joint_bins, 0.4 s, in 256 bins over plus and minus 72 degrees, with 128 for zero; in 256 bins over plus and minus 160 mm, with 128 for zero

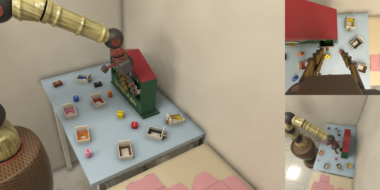R joints 26 5 18 96 3 45 -10, 574 -256 184, 25 -8 -96, -31 -95 0, 63. Torso joints 129. Base. Camera -149 -967 881, 61 54 -59, 67 -74 1

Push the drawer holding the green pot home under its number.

128 133 127 123 128 130 128 121 128 128 128 128
